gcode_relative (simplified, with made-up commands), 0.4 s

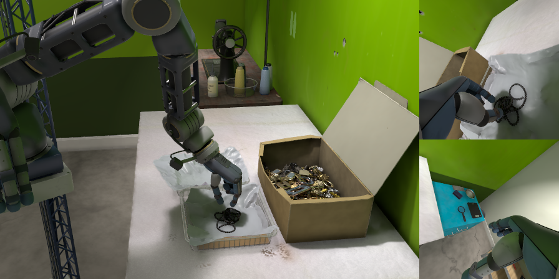R 639 67 382, 0 0 -100, 100 0 0, 81, tips 13 -10 103, 18 89 104, 3 90 105, -11 90 102. L 422 538 54, 1 0 -100, -79 -61 -1, 6, tips 12 -26 104, 13 -53 105, 5 -36 62, -8 -33 56. Camera 1139 8 645, -75 50 -43, 56 83 -1

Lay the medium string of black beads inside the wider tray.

T2 G91 G1 X0.3 Y0.0 Z76.0 A0.0 B0.0 C0.0 S6.2
